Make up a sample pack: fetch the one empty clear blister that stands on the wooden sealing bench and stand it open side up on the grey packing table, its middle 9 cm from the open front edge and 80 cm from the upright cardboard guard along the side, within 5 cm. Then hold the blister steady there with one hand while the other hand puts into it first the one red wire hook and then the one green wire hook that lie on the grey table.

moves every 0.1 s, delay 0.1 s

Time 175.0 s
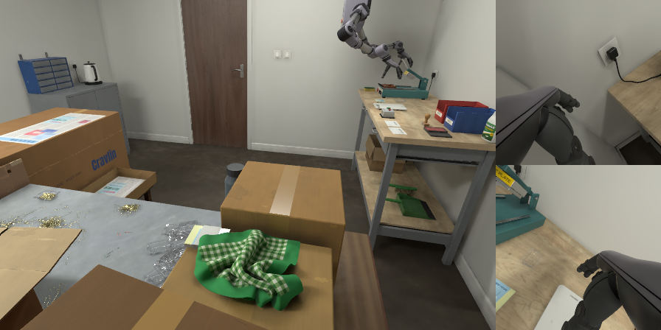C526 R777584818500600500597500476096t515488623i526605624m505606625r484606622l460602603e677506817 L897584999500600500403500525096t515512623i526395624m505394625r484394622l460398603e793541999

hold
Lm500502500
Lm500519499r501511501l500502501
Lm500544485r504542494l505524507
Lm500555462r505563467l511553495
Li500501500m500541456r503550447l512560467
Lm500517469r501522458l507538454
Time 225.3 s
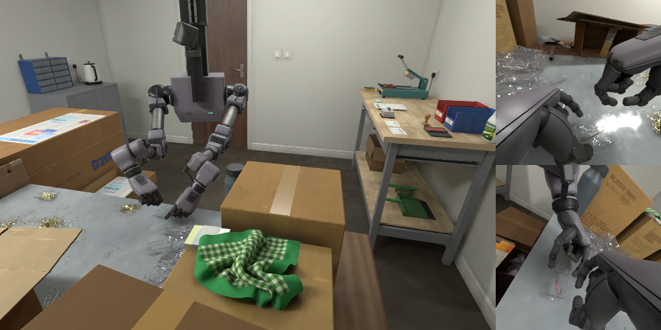C526 R404659489500600500583500444004t515533608i522560610m505544574r489540566l473538559e386634577 L423668489438576518518491598030t515483625i523420626m505456566r488459559l473461553e462631586

L511502507500498500500 B507497493
L514502509 B508497491
L516502511501498500500 B510496489
L519502512501498500500 B512495487
L521502513500497500500 B513495486
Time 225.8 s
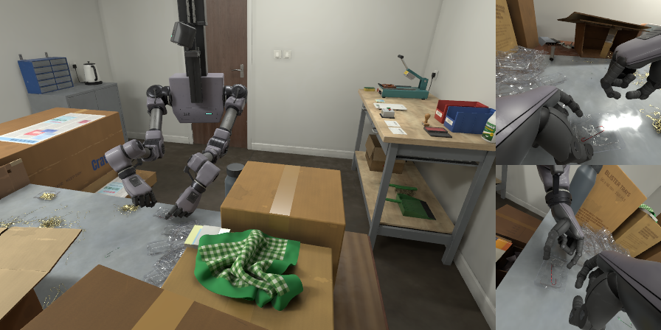C526 R397659486500600500581500442004t515533608i522560610m505544574r489540566l473538559e382634573 L423668490438576518517491598030t515483625i523420626m505456566r488459559l473461553e460638585

R499500500 L522502514500497500500 B514495485
L523502515501497499500 B515494485
L525502516501497499500t500497499 B515494484
L525502516500497500500 B516494483
L524503516500497500500 B515494483
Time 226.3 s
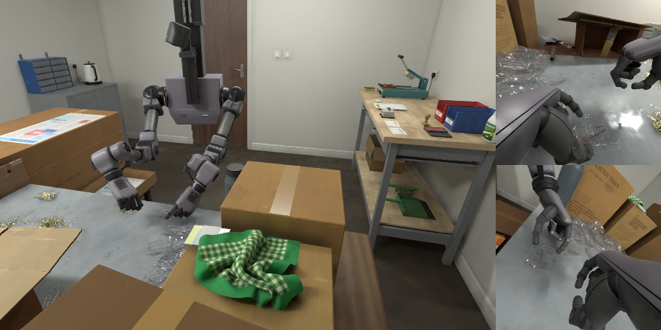C526 R385659480500600500578500437004t515533608i522560610m505544574r489540566l473538559e374634569 L423668489438577517517491598030t515483624i523420626m505456566r488459559l473461553e456647584

L525503516501497500500 B515494484
L523502515501498500500 B514494485
L522502514501498500500 B514495486
L521502513501498500500 B513495487
L518502512501498500500 B511496488
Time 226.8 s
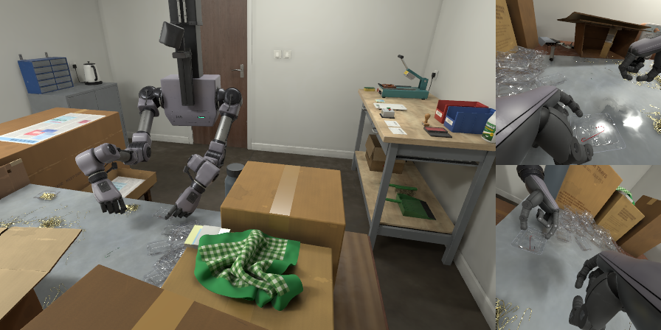C526 R372659476500600500574500433004t515533608i522560610m505544574r489540566l473538559e367634564 L423668489438577517517492598030t516483624i523420626m505456566r488459559l473461553e455654582

L515502510501498500500 B509496490
L512502509 B508497491
L509502507500499500500 B506498494
L506502504 B504499496
L503502503
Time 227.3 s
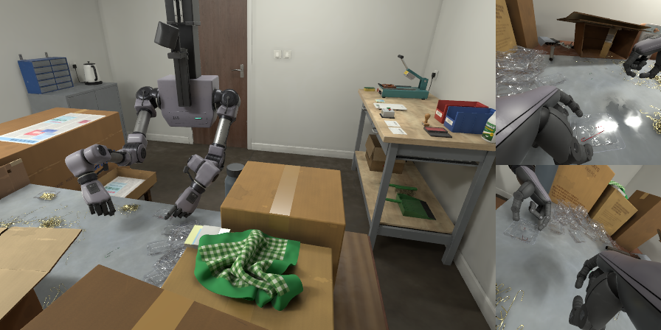C526 R365659473500600500572500431004t515533608i522560610m505544574r489540566l473538559e363634562 L423668489438576517517492598030t515483624i523420626m505456566r488459559l473461553e455657581

L502502504501500499500 B501499499
L501502504 B502499500
L502502506 B504498500
L502503507 B507498500
L503503509 B509498500
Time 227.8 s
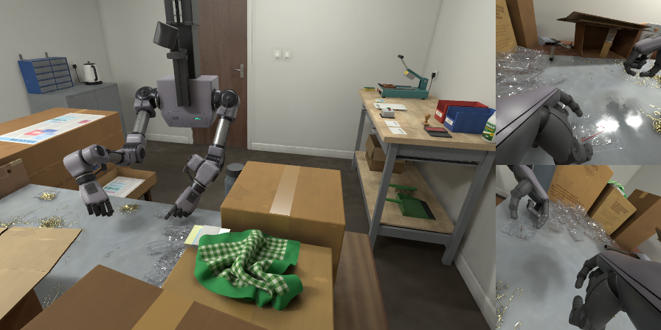C526 R364659472500600500572500430004t515533608i522560610m505544574r489540566l473538559e362634561 L423668489438577517517492598030t515482624i524419626m505456566r488459559l473461553e455658581

L504502511 B511497500
L505502513 B512497500
L505503514 B513496499
L506503515 B514496499
L506503515501500500500 B515496500
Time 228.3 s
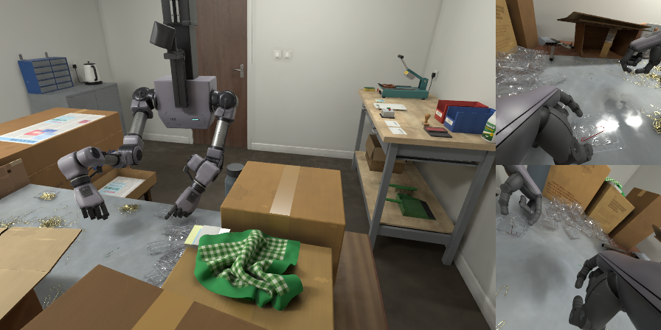C526 R362659466500600500572500430004t515533608i522560610m505544574r489540566l473538559e360634555 L423668489438577517517492598030t515483624i524420626m505456566r488459559l473461553e453661580

L506502516 B516496500
L506502516 B516495500
L506502516 B516495500
L506503516 B516496500
L506503515 B515496499
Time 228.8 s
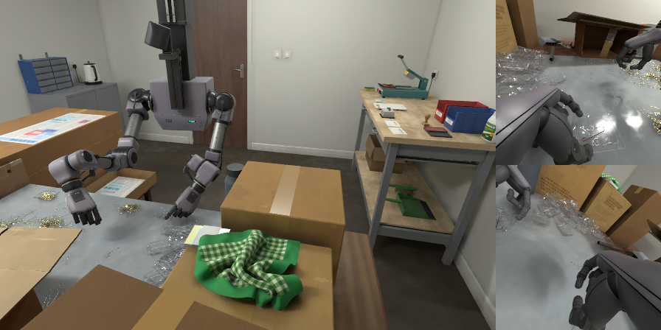C526 R359659458500600500572500430004t515533608i522560610m505544574r489540566l473538559e357634547 L423668489438577517517492598030t515483624i523420626m505456566r488459559l473461553e451663578

L506502515 B514496499
L505502514 B513496500
L504503512 B512497500
L504503511 B510497500
L504502510 B509497500
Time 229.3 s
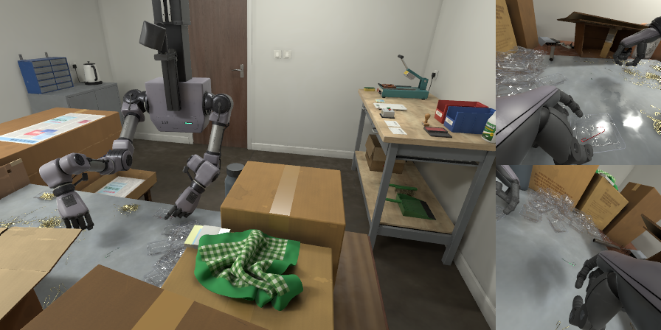C526 R356659452500600500572500430004t515533608i522560610m505544574r489540566l473538559e354634541 L423668489438577517517492598030t515484624i523421626m505456566r488459559l473461553e450665577

L503502507 B507498500
L502503505 B505499500
hold
hold
hold
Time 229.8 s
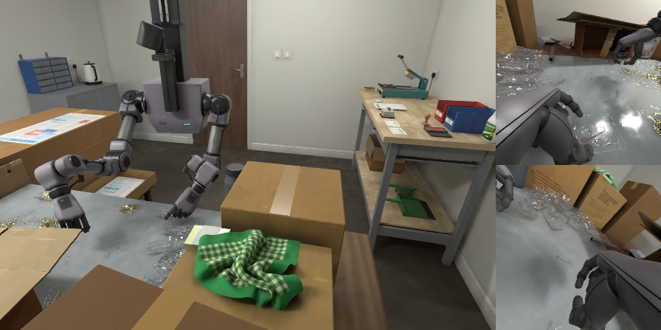C526 R355659449500600500572500430004t515533608i522560610m505544574r489540566l473538559e353634539 L423668489438577518517492598030t516484624i523421626m505456566r488459559l473461553e450666576

R516507494t500498500i500503500 L500500501500500500500
R532513487t501494500i501506500
R543516484
R542515484t500496500
R541515484
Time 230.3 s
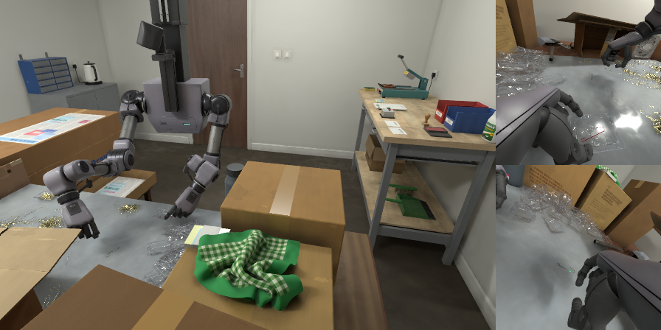C526 R367664445500600501572500430012t516528608i523565610m505544574r489540566l473538559e362630536 L423668489438577517517492598030t515483624i523420626m505456566r488459559l473461553e450666576

R538516484
R528518489
R516520494 L500501500
R505518498
R501515500
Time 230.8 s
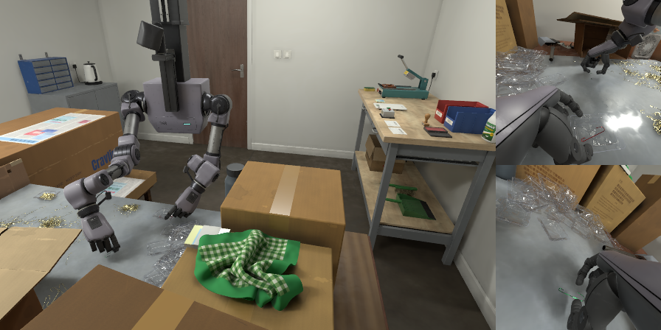C526 R382673439500600501572500430013t515527608i523566610m505544574r489540566l473538559e368624534 L423668489438577517517492598030t515483624i523420626m505456566r488459559l473461553e450666576

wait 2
R499503501
hold
Rt500502501i500499501
Rt500505501i500496501
hold
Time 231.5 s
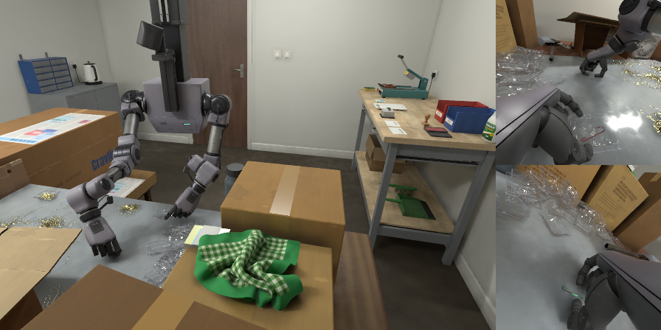C526 R382675439500600500572500430010t516529608i522564609m505544574r489540566l473538559e368624534 L423668489438577517517492598030t515483624i523420626m505456566r488459559l473461553e450666576

Ri500495500
Rt500502500i500495500
Ri500495500
Rt500502500i500496500
Rt500503501i500496501
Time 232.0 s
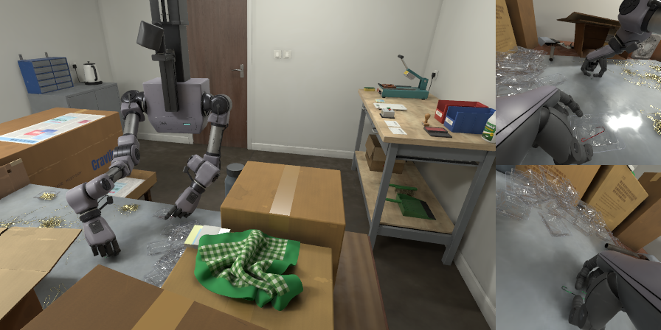C526 R382675439500600500572500430001t516534608i522556609m505544574r489540566l473538559e368624534 L423668489438577517517492598030t515483624i523420626m505456566r488459559l473461553e450666576

Ri500496501
Rt500503501i500496501
Rt500503500i500497500
Rt500504500i500498500
hold
